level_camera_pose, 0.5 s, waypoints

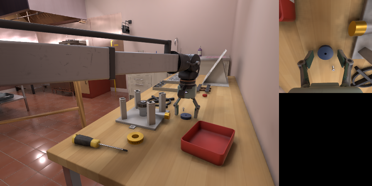R 196 294 629, 0 100 0, -89 0 46, 72. Base. Camera 311, -1 28 96, 100 4 0
R549573407500600500411500546072 B500500500

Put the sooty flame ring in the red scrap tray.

R549570407500600500411500546076
